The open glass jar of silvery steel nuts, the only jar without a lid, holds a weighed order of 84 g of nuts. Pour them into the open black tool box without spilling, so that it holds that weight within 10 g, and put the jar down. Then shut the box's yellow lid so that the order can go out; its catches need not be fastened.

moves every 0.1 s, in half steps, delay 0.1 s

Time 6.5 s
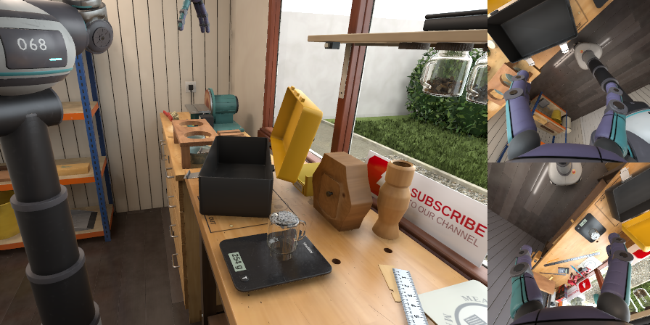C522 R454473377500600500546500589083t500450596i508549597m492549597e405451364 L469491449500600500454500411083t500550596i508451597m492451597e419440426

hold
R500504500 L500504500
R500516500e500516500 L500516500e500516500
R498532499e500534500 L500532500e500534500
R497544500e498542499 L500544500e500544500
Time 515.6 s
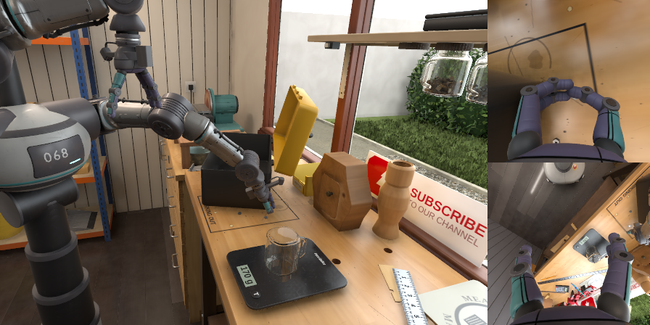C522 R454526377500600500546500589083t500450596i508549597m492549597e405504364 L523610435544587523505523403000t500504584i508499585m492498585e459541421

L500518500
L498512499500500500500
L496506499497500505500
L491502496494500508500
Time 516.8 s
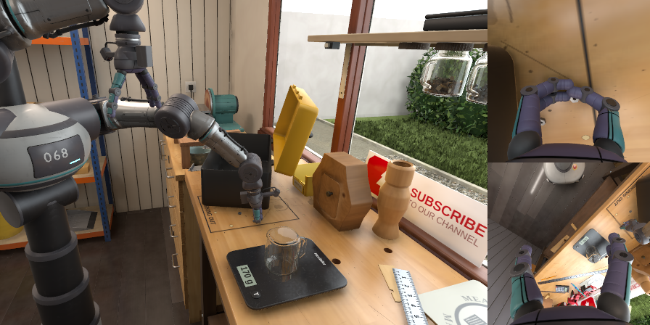C522 R454526377500600500546500589083t500450596i508549597m492549597e405504364 L513615430515599508500508400000t500504584i508499585m492498584e461541427

L480500491490500517500
L487500494494500513500
L496492499
L499482502499500502500
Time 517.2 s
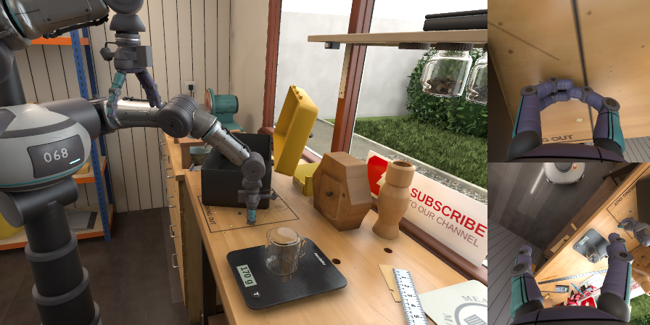C522 R454526377500600500546500589083t500450596i508549597m492549597e405504364 L509615428501600500499500400000t500504584i508499585m492498584e462542429

L495466507t500501500i500498500m500498500
L487456511t500506500i500493500m500494500
L486464510t500508501i500490500m500491501
L490478507t500507500i500491500
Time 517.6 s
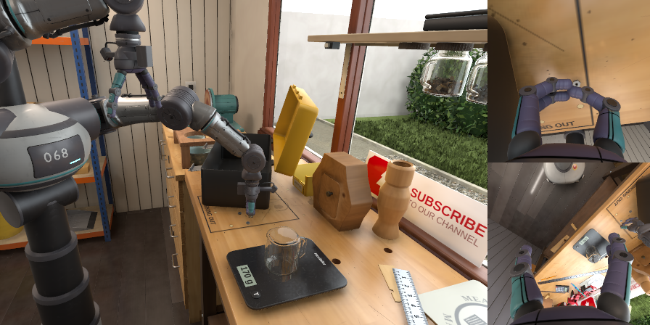C522 R454526377500600500546500589083t500450596i508549597m492549597e405504364 L508609429500600500500500400000t500505584i508497585m492496584e461535429

L494490505m500495500
Lt500502500
hold
hold
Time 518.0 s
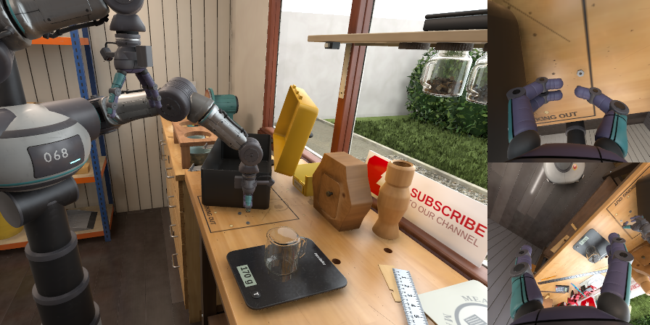C522 R454526377500600500546500589083t500450596i508549597m492549597e405504364 L506606430500600500499500400012t500512584i508488585m492489585e461531430

L502504497500490500500
L503510492500476500500
L502518487500458500500
L502524484500448500500
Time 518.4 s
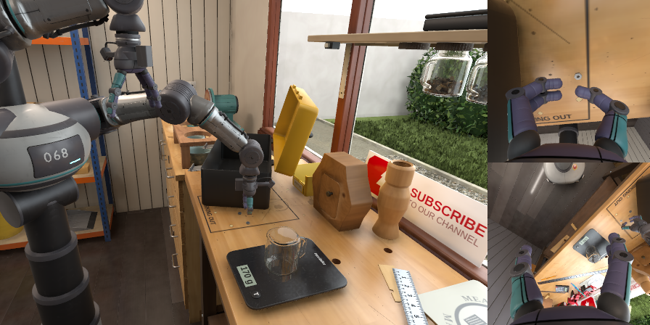C522 R454526377500600500546500589083t500450596i508549597m492549597e405504364 L507607429500600500508500400013t500512584i508488585m492488585e461533429

L502522487500456500500
L501514491500468500500
L501506496500484500500
hold
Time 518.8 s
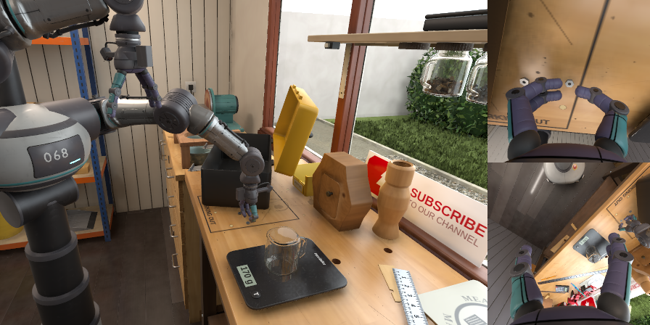C522 R454526377500600500546500589083t500450596i508549597m492549597e405504364 L507612426500600500541500409013t500512584i508488585m492488585e461538426

hold
L500510500500498500500
L500518500
L500516500
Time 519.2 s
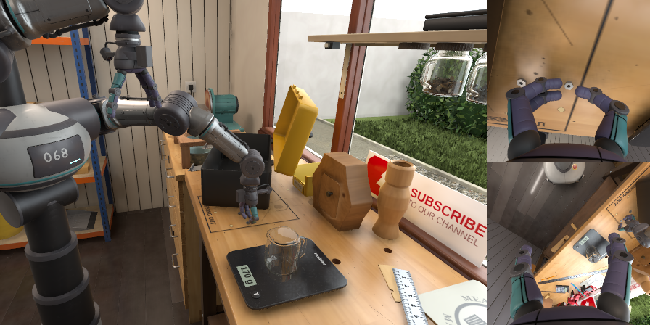C522 R454526377500600500546500589083t500450596i508549597m492549597e405504364 L507614426500600500542500409013t500512584i508488585m492488585e461539426

L500512500
hold
hold
Lt500498500i500502500m500501500
Lt500495500i500505500m500505500
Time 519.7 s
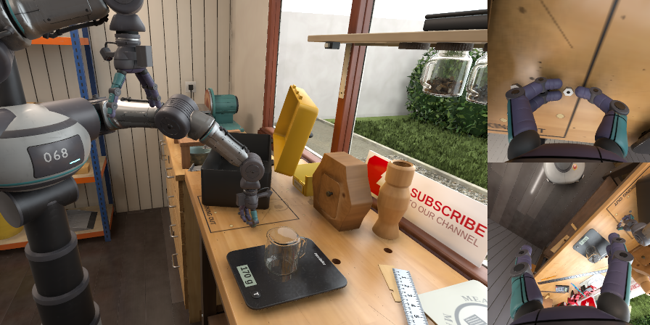C522 R454526377500600500546500589083t500450596i508549597m492549597e405504364 L507616426500600500542500409013t500512584i508488585m492488584e461541427

hold
Lt500500499i500501500m500501500
Lt500499499i500501499m500501499
hold
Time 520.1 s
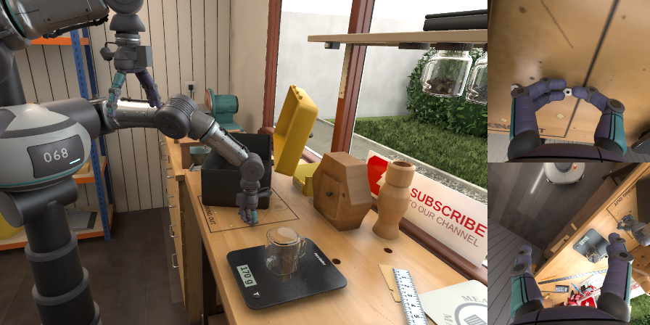C522 R454526377500600500546500589083t500450596i508549597m492549597e405504364 L507616426500600500542500409006t500509584i508492584m492491585e461541427

hold
hold
Lt500499501i500501501m500502501
L498498499t500499500m500501500
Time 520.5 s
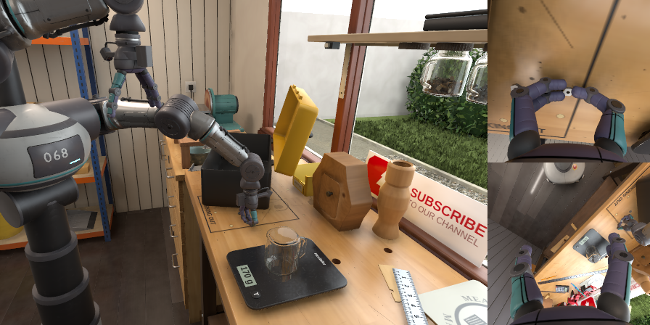C522 R454526377500600500546500589083t500450596i508549597m492549597e405504364 L507616426500600500542500409005t500508583i508492584m492492584e461541427

L498494499i500501500
L500492500t500498499m500502499
L498482503
L492448511t500501500m500501500
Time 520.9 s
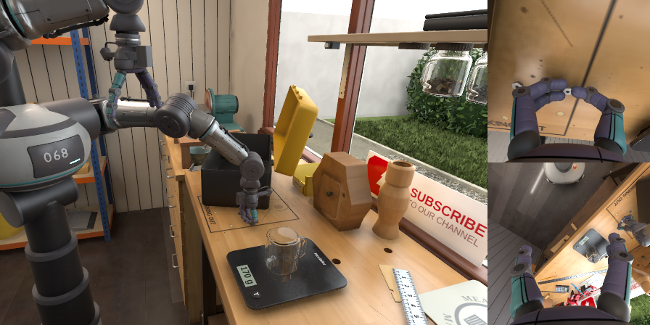C522 R454526377500600500546500589083t500450596i508549597m492549597e405504364 L507614426500600500542500409004t500508584i508493584m492492585e461540426

L486414520t500499499i500501500
L482398522
L481396526
L481406540m500502499
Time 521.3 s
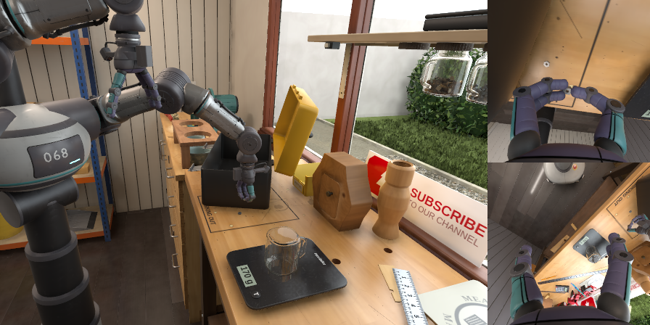C522 R454526377500600500546500589083t500450596i508549597m492549597e405504364 L504596430500600500542500409004t500508583i508494584m492492585e458526427

L484420557
L486446578t500499500
L489476595
L491508592
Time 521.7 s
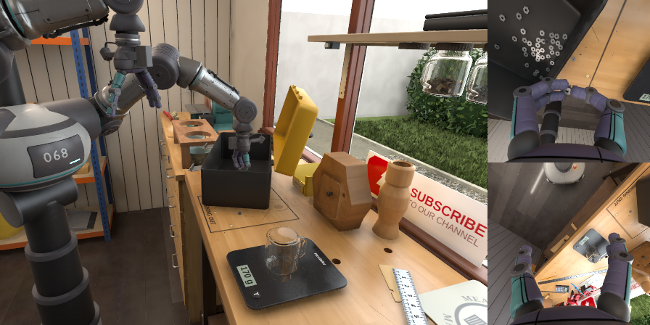C522 R454526377500600500546500589083t500450596i508549597m492549597e405504364 L501582442500600500542500409003t500508583i508494584m492492585e453513433

L495516555t500500501i500499501m500501500
L497508518m500502500
hold
Lt500499500
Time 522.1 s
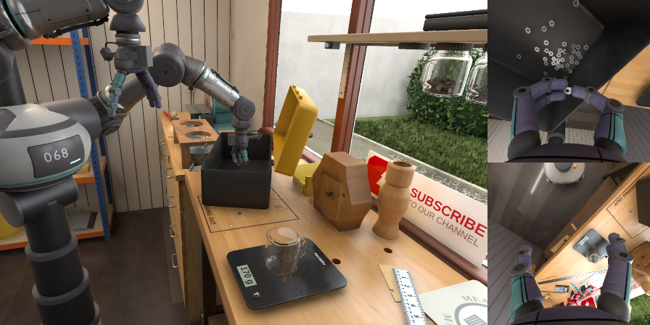C522 R454526377500600500546500589083t500450596i508549597m492549597e405504364 L500583455500600500542500409004t500508584i508494585m492492585e454512440

Lt500503500i500496500m500498499
Lt500505499i500495500m500495499
Lt500506499m500495499
Lt500503500
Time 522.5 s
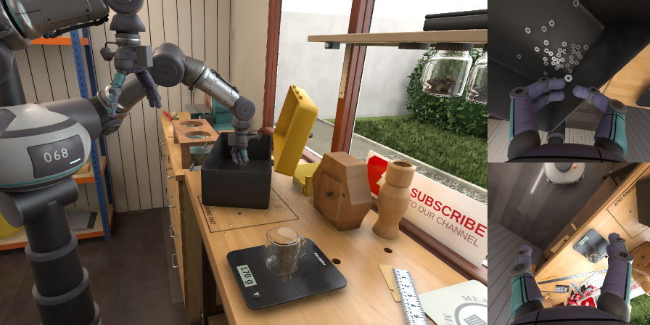C522 R454526377500600500546500589083t500450596i508549597m492549597e405504364 L500583455500600500542500409010t500511584i508490585m492490584e454512440

Lm500499500
Lt500499500
hold
hold
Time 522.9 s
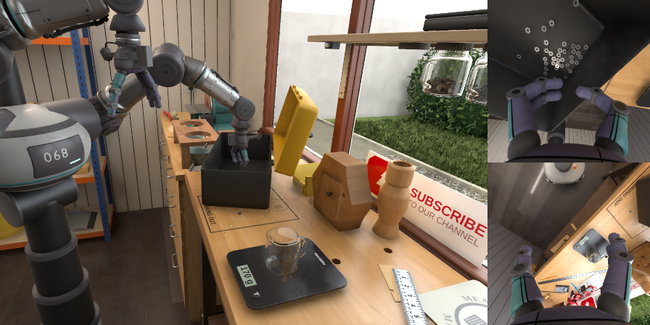C522 R454526377500600500546500589083t500450596i508549597m492549597e405504364 L500583455500600500542500409014t500513584i508489585m492488584e454512440

hold
hold
L498488499500504500500i500501500
L497476493502510501500t500496500i500504500m500504500
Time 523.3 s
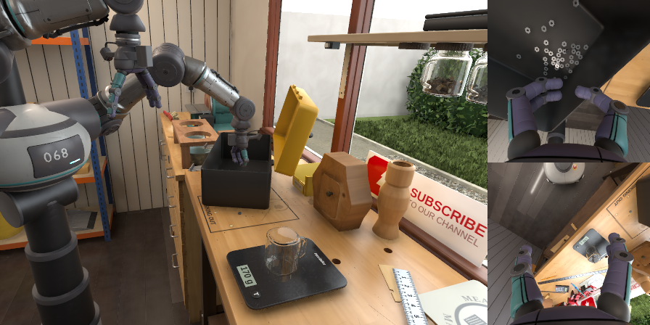C522 R454526377500600500546500589083t500450596i508549597m492549597e405504364 L500583455500600500541500409013t500512584i508489585m492488584e454512440

L496480478507524505500t500495500i500505500
L495490462511540508500i500505500m500505500
L494496454515552510500t500496500i500505500m500505500
L493500448516558512500t500497500i500505500m500505500
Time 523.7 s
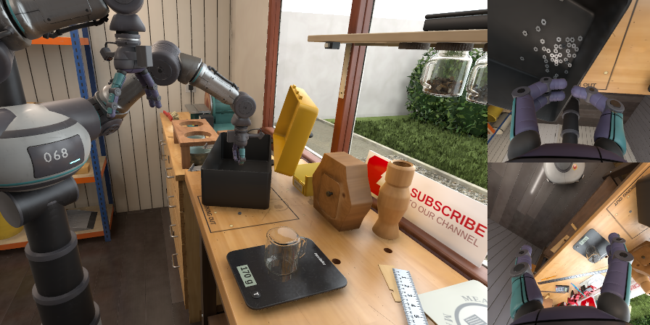C522 R454526377500600500546500589083t500450596i508549597m492549597e405504364 L499580449496600507520507402004t500508584i508493585m492492584e452511437

L491504447516558512500t500497500i500505500m500505500
L491504447516558512500t500496500m500504500
L493504451516560512500t500500499i500501499m500501500
L494508454516560512500t500499499i500502499m500501500
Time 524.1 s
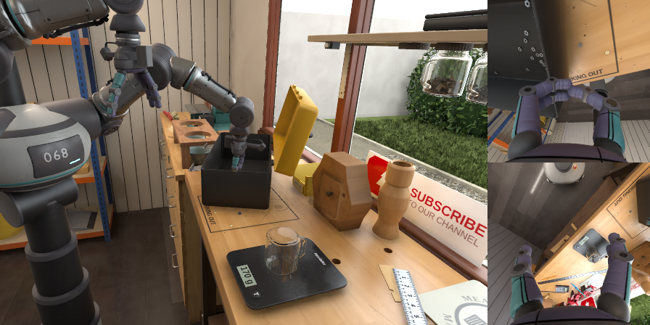C522 R454526377500600500546500589083t500450596i508549597m492549597e405504364 L497580438494597522474520405000t500504584i508498585m492497585e451513427

L497520463516560512500t500499498m500501499
L499530474516560512500t500498499i500502499
L504544491516560512500i500502499m500501499
L507558505516558512500
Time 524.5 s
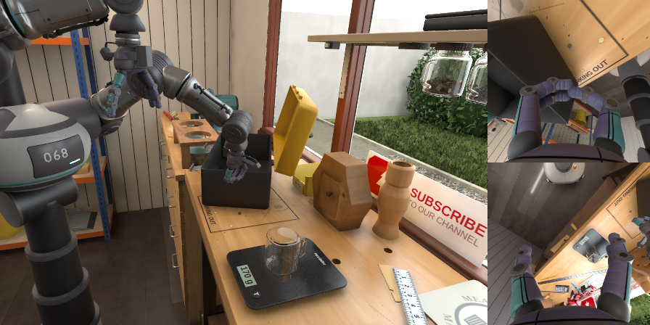C522 R454526377500600500546500589083t500450596i508549597m492549597e405504364 L497585431499593536434526430000t500504583i508499585m492498584e449517420

L511568515516558512500
L513572524516558509500
L510568527514552508500
L509562526511544508500
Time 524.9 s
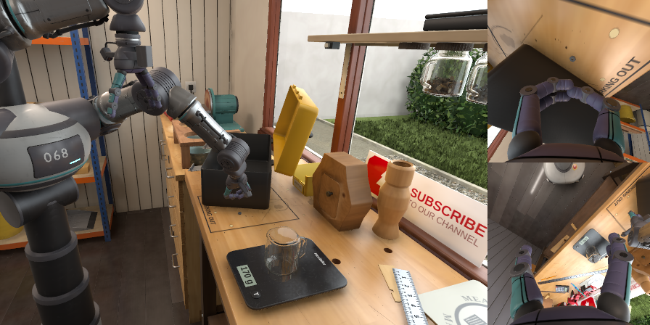C522 R454526377500600500546500589083t500450596i508549597m492549597e405504364 L500600435509589545409526468000t500504583i508499584m492498584e453525418

L506548529508530506500
L505532531505514503500
L503518524502504501500
L501512516
